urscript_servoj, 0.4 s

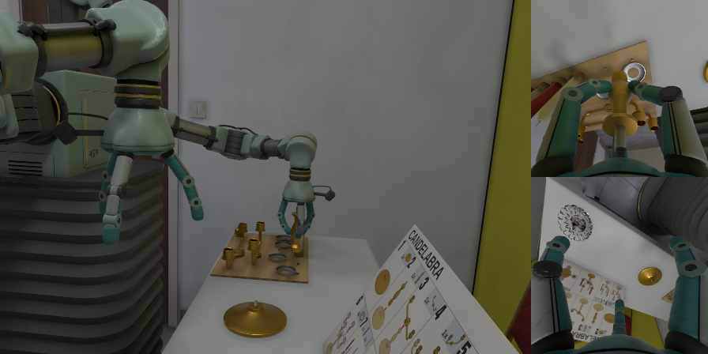R joints 101 72 -79 133 -119 130 106, 329 -329 309, 0 0 -100, 0 100 0, 142, tips 0 -82 147, 71 41 147, -71 41 147. L joints 70 38 -71 88 -145 118 -71, 545 240 124, 0 0 -100, 21 -98 0, 28, tips 0 23 146, 19 -11 146, -18 -10 146. Torso joints 365. Base. Camera 551 -845 464, -9 98 -17, 99 10 4
servoj([1.7698, 1.2553, -1.3780, 2.3141, -2.0829, 2.2696, 1.8519]) # right
rq_move(0) # right
set_thumb([0.000, -0.082, 0.147]) # right
set_index([0.071, 0.041, 0.147]) # right
set_middle([-0.071, 0.041, 0.147]) # right
servoj([1.2221, 0.6686, -1.2403, 1.5375, -2.5393, 2.0519, -1.2406]) # left
rq_move(206) # left
set_thumb([0.000, 0.023, 0.146]) # left
set_index([0.019, -0.011, 0.146]) # left
set_middle([-0.018, -0.010, 0.146]) # left
set_torso([0.365])
set_base([0.000, 0.000, 0.0000])

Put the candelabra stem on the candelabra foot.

servoj([1.7692, 1.2558, -1.3779, 2.3149, -2.0827, 2.2686, 1.8525]) # right
servoj([1.2506, 0.5681, -1.2759, 1.6327, -2.5500, 2.1000, -0.7227]) # left
rq_move(232) # left
set_thumb([0.000, 0.002, 0.136]) # left
set_index([-0.007, 0.004, 0.130]) # left
set_middle([0.007, 0.004, 0.130]) # left
set_base([0.000, 0.000, 0.0001])
